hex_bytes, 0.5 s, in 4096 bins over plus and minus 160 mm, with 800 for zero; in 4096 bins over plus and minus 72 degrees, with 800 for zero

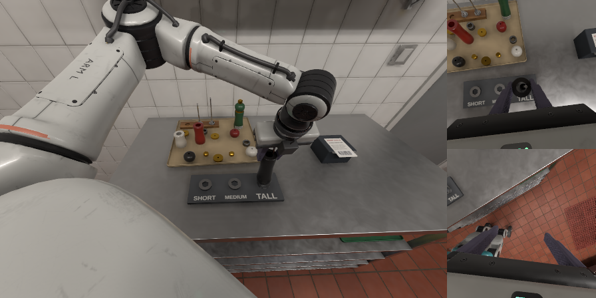R 475 180 -24, 0 100 0, 81 0 -59, 128. L 141 340 331, 2 92 39, 100 -5 6, 46. Base. Head 36 43. Camera 504, 0 68 73, 100 0 0

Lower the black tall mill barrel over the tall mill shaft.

8008008008008008000007D382F81B7DF8037F2B86800800800800800
